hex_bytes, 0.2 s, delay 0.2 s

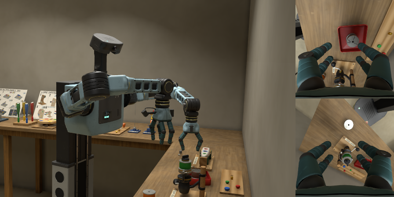R 66 329 1358, 0 100 0, -43 0 90, 59, tips 19 -38 131, 19 38 131, -19 39 131, -19 -38 131. L 232 444 1662, 1 100 0, 99 -1 -10, 58, tips 19 37 131, 19 -37 131, -19 -37 131, -19 37 131. Base. Camera 614, 0 12 99, 100 -3 0

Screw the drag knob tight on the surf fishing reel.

8008008008008008007668008008008008008008008008008008008008018018078008008007C4800800800800800800800800800800800800800800800
